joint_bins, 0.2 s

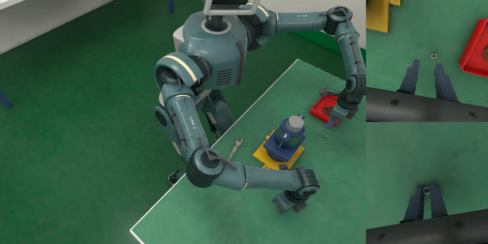R joints 89 36 -104 81 -89 75 -113, 532 -201 12, 0 0 -100, 36 93 0, 12. L joints 102 37 -107 92 100 -80 52, 498 173 99, 0 -1 -100, 1 100 -1, 26. Torso joints 333. Base. Camera 488 -670 912, -41 45 -79, 74 68 0

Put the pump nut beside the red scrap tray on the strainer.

128 128 128 128 128 128 128 1 116 130 122 121 121 140 153 61 128 128 128 128
